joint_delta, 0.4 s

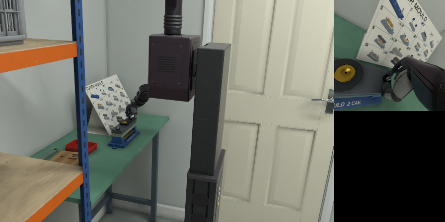R joints -14 67 -15 95 25 -40 65, 392 -459 90, 2 2 -100, 87 -50 1, 9, tips 14 23 91, 15 53 92, 5 37 56, -9 35 50, -18 34 45. Torso joints 810. Base. Camera -247 1107 663, 25 -92 -30, -96 -28 4

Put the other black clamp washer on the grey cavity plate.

R499501501501501499500501t500499500i500501500m500500500r500500500l500500500 B500500500
